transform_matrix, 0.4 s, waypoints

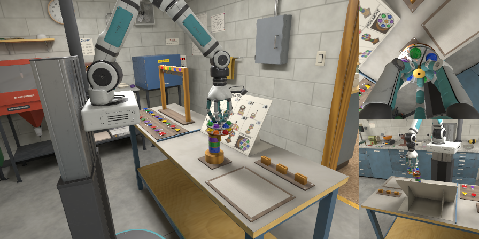R 512 -73 226, 0 0 -100, -99 -15 0, 25, tips 0 -19 146, 18 -4 145, 15 13 146, -10 20 147, -14 -15 145. Base. Camera 121 -896 535, 23 92 -32, 96 -26 -6
matrix: 0.147 -0.989 -0.001 0.512 -0.989 -0.147 -0.003 -0.073 0.003 0.001 -1.000 0.226; gripper: 0.025; thumb: 0.000 -0.019 0.146; index: 0.018 -0.004 0.145; middle: 0.015 0.013 0.146; ring: -0.010 0.020 0.147; little: -0.014 -0.015 0.145
base: 0.000 0.000 0.000

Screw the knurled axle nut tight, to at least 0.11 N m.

matrix: 0.148 -0.989 -0.003 0.511 -0.989 -0.148 -0.002 -0.071 0.002 0.003 -1.000 0.225; gripper: 0.031; thumb: 0.000 -0.021 0.146; index: 0.020 -0.004 0.144; middle: 0.015 0.017 0.145; ring: -0.013 0.023 0.147; little: -0.017 -0.016 0.145
